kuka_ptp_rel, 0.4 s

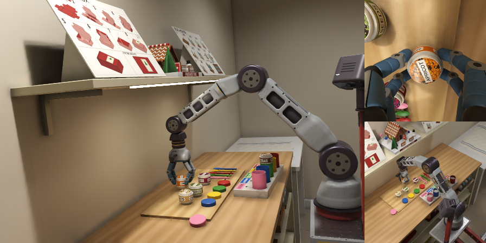R joints 1 36 86 0 58 -1, 931 -7 53, 0 0 -100, 100 0 0, 38, tips 19 -27 146, 18 27 146, -18 27 146, -18 -28 146. Torso joints 329. Base. Camera 376 1289 467, 37 -92 -11, -93 -37 -9

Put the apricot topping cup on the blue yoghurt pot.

PTP_REL {A1 1.53, A2 -9.26, A3 9.65, A4 0.01, A5 -0.36, A6 -1.04}
GRIP(23.1)
